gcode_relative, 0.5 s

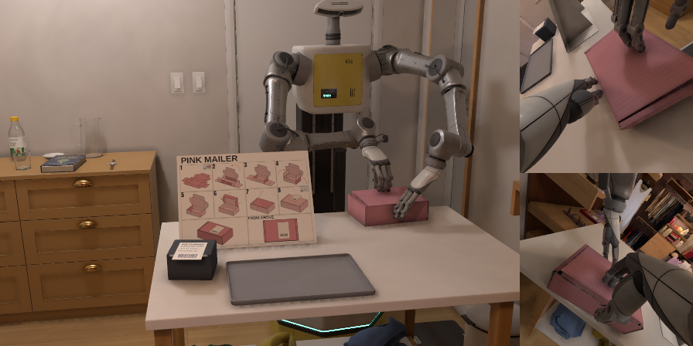R 530 14 92, 12 0 -99, 99 0 12, 53, tips 13 16 134, 25 86 135, 6 85 135, -11 86 131. L 696 95 52, -1 29 -96, -4 96 29, 40, tips 30 -104 101, 29 -155 105, 5 -166 110, -19 -156 105. Base. Camera 2258 -827 633, -94 21 -25, 23 97 -2

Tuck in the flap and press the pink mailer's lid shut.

T1 G91 G1 X-2.4 Y0.8 Z-5.6 A0.2 B1.6 C-0.1 S52.4
T2 G91 G1 X0.0 Y0.0 Z0.0 A0.0 B0.0 C0.0 S39.9
